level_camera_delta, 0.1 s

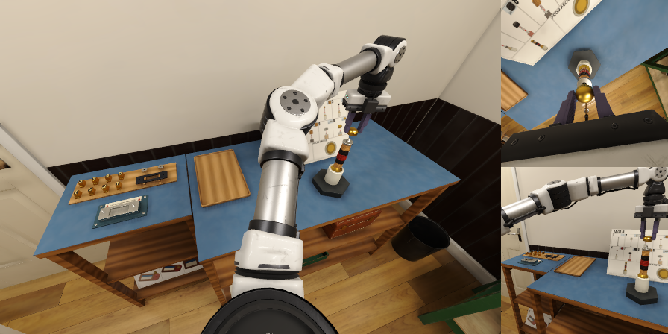R 341 351 546, 0 100 -1, 100 0 -8, 32. Base. Head 13 44. Camera 632, 0 69 72, 100 0 0

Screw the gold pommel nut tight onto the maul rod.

R500505501500500500468 B500500500 E500500
